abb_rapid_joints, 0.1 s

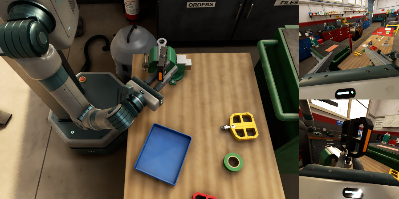R joints 6 5 32 134 -96 84 -38, 511 -216 140, 65 76 0, 76 -65 0, 22. L joints 67 30 -23 138 -116 83 37, 544 54 402, 62 -75 -24, -76 -65 4, 128. Torso joints 622. Camera 470 -716 821, -4 48 -88, 100 1 -4
T_ROB_R: MoveAbsJ [5.7,5.2,31.6,134.3,-95.7,83.7,-37.7], vmax, fine, tool0;
T_ROB_R: g_MoveTo 22.4;
T_ROB_L: MoveAbsJ [67.1,30.2,-22.9,138.1,-115.6,83.4,36.8], vmax, fine, tool0;
T_ROB_L: g_MoveTo 128.0;
Set_torso [621.5];

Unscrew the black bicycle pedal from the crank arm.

T_ROB_R: MoveAbsJ [4.2,7.2,34.9,134.4,-91.7,84.2,-37.9], vmax, fine, tool0;
T_ROB_R: g_MoveTo 21.8;
T_ROB_L: MoveAbsJ [67.1,30.2,-22.9,138.1,-115.7,83.4,36.8], vmax, fine, tool0;
